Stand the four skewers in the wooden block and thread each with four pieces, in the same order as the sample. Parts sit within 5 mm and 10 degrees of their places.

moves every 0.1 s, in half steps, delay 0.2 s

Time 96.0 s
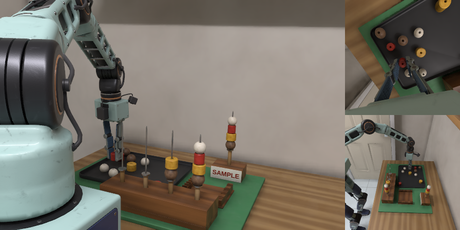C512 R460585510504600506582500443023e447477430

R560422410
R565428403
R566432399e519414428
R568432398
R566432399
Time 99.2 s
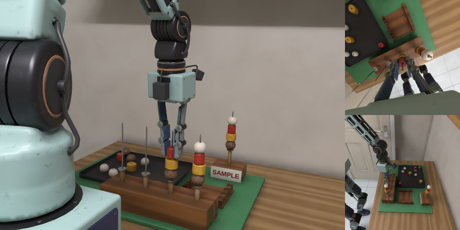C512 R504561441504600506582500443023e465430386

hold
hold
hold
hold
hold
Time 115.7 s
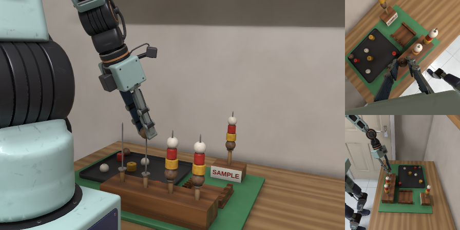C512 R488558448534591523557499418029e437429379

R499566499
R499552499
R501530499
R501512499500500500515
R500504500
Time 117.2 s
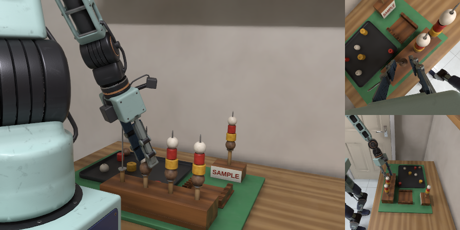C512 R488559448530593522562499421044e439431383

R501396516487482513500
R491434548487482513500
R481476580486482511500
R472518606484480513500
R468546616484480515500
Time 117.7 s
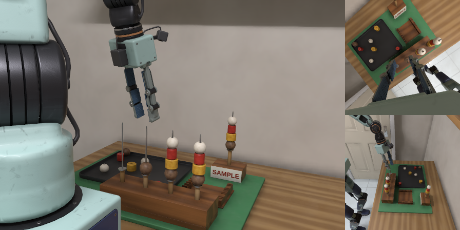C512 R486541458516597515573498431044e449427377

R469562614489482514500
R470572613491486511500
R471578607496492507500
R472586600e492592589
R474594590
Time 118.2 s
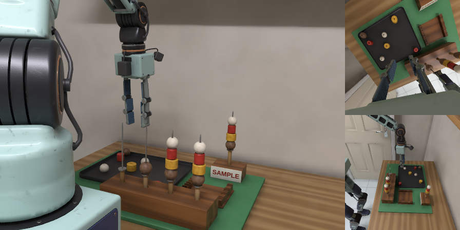C512 R477560491504600504582499443044e449448411

R477600576
R485594554
R491578534
R494554517
R499534507
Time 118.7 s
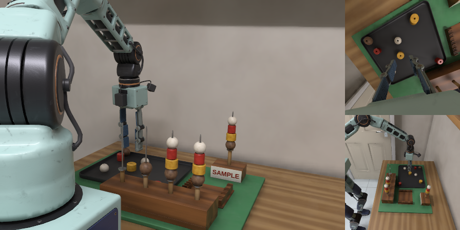C512 R473582506504600504582500443044e448472428

R500522503
R499514501
hold
hold
hold
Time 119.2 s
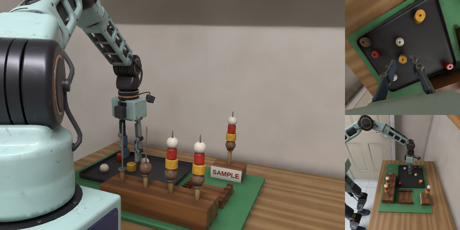C512 R472588507504600506582500443044e448475430

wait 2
R501516499
R503530500
R503536500
R500534500
R500522500
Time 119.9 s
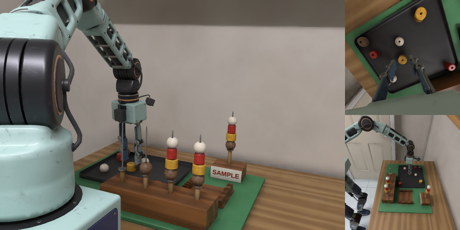C512 R473592507504600506582500443044e449478431

R500512500
hold
hold
R500498500501498499483
hold
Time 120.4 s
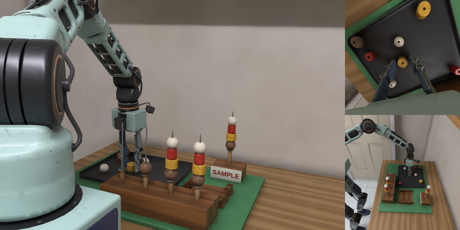C512 R473596507504600506582500443044e449480432

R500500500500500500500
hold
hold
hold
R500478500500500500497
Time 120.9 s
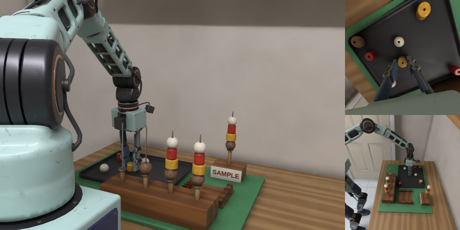C512 R473596507504600506582500443030e449480431

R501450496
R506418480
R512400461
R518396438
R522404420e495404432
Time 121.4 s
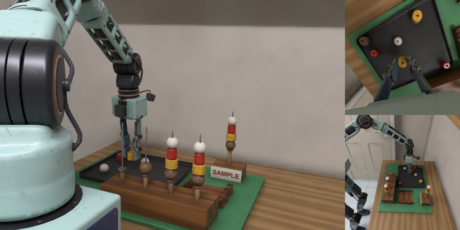C512 R474577501504600507582501443030e448467425

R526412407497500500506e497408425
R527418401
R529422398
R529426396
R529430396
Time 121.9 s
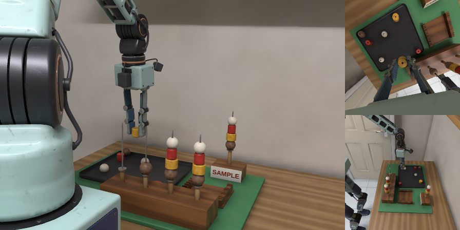C512 R481554475504600508582501443029e449441403

R529434396
R524450413
R521466432
R513486456
R507498470
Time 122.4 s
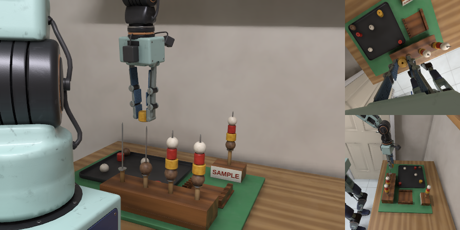C512 R487540453504600507582501443029e454427378

R504506484
R503508494
hold
hold
hold
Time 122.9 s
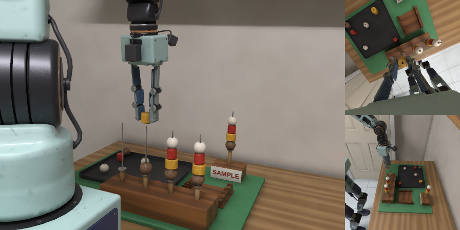C512 R488541449504600506582500443029e455426376

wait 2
R500504500
R499510499
R499514499
R500518500
R500534500
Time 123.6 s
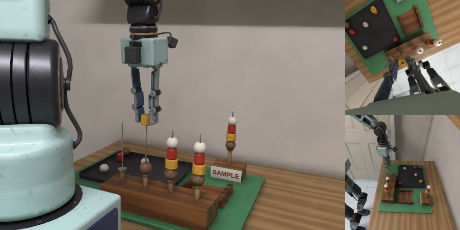C512 R488543448504600506582500443029e454426377

R500552500
R500568500
R500576500
R501570501
R500558500e497520537
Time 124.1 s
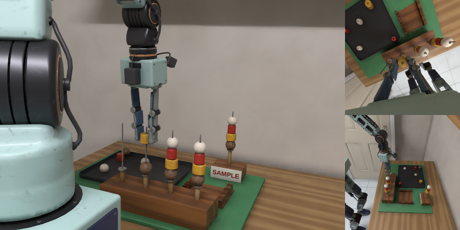C512 R488560449504600506582500443029e454430387

R499534499e496514521
R499516499501500499513
hold
hold
hold
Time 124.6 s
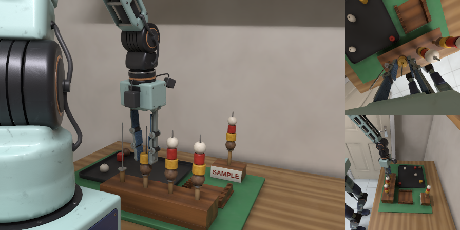C512 R488567448505600506582500443042e453433392

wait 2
R500476500
R500448500
R501416499
R500396503
R494402517
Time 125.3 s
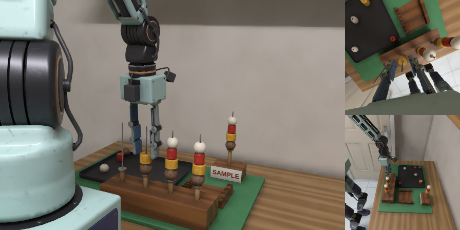C512 R488559448505600507582500443042e453430385

R487428538
R475470575
R464506603
R458534614501496499500
R461548614506494497500
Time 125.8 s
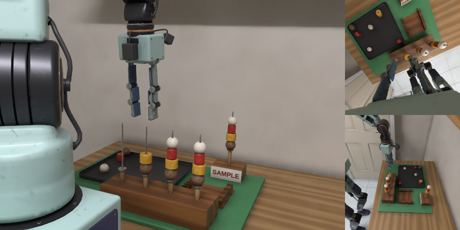C512 R484541460505600507582500443042e451431387

R461556611509492497500
R461560611510492496494
R461560611510490496500e475568575
R459562613511490497500e478576572
R459566610513490496500
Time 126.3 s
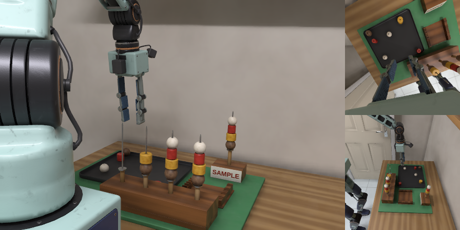C512 R473556494508599511586499449036e445448410

R463568606513490496500
R465572601511492497500
R468578593509492497500
R475576569509494497500
R484562544507496499500
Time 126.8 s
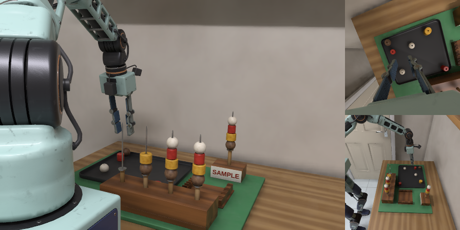C512 R464573520509598519590500456036e443474428

R491544525
R497532514
R500522506
R500514500
R500506500
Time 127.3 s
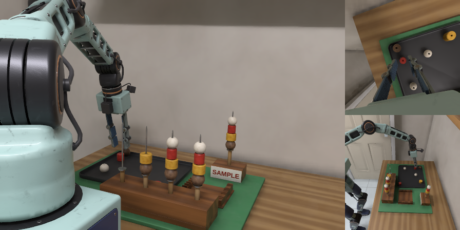C512 R461586529510597522591500458036e443486433

hold
hold
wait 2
R500516500
R500530500
R500538500
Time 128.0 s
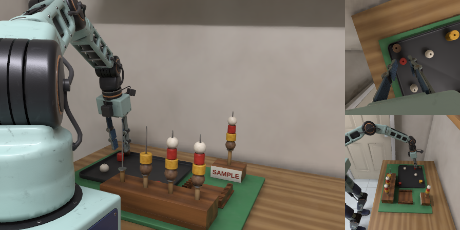C512 R461588529510597522591500458036e443487433

R500532500
R500520500
R500510500
hold
hold
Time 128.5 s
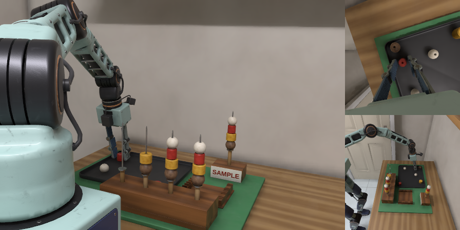C512 R461596529510597522591500458036e443491434

R500500500501500499485
hold
R500500500500500500500
hold
R500500500500500500496
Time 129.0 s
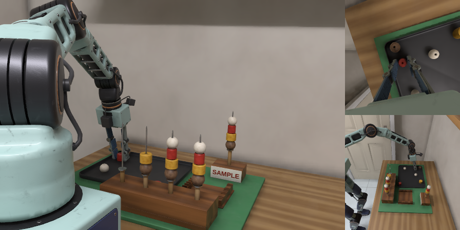C512 R461596529511597523591500458024e443491434

R500500500
hold
hold
R500476500
R501446496
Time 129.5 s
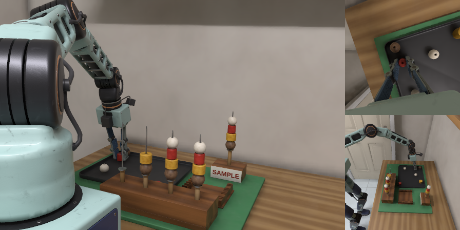C512 R461596529510597523591500458023e443491434

R509416475
R519404451
R526404424
R535416404e496386433
R539428392
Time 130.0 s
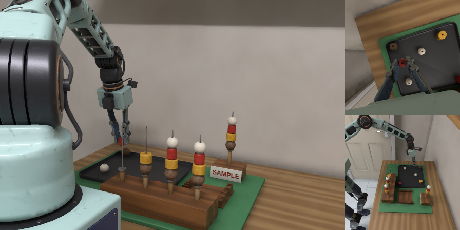C512 R464575519510597524591501458023e442468425

R539438386
R541442384
R541444384
R542444383
R542446383
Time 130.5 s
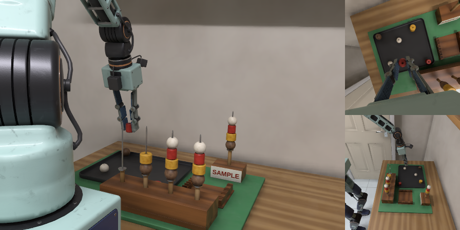C512 R475557488510596524591501458023e445440401

R544446385
R542450386
R534460403
R526472424
R520484449
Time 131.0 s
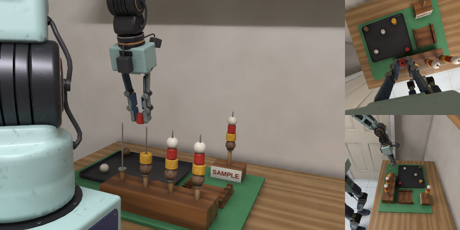C512 R486542455510597524591501458023e454425373

R514492469
R509498480
R503502489
R501502496
hold
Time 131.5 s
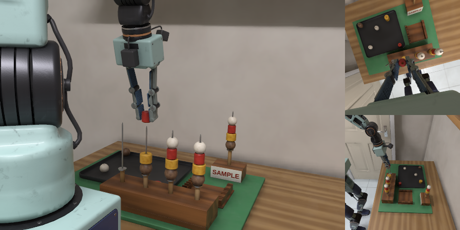C512 R488541448510597523591500458023e457423365

hold
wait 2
R500506500
R500510500
R501514501
R500518500
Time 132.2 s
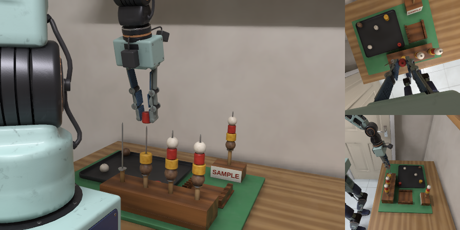C512 R488542448510597523591500458023e456423365

R500538500
R500562500
R500572500
R500568500
R500544497
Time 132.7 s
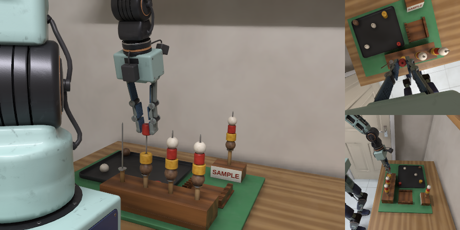C512 R488553449510597522591500458023e455426375

R500518500501500499513
hold
hold
hold
hold
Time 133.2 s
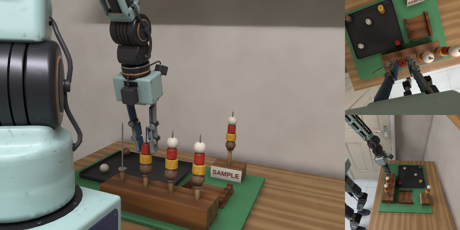C512 R488561448511597523591500458036e455428380

hold
R500476500499500501504
R500448500
R500414500497500503500
R499396501493500504500
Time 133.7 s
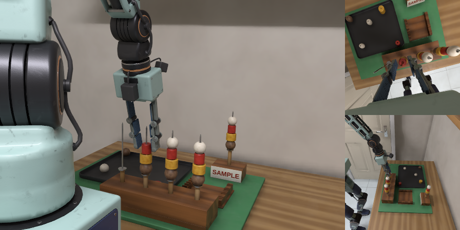C512 R488555448510597522591500458040e455426376

R493408513491500503500
R483438528491500503500
R465488553491500503500e471514553
R450532574490500504500
R441564586490500504500
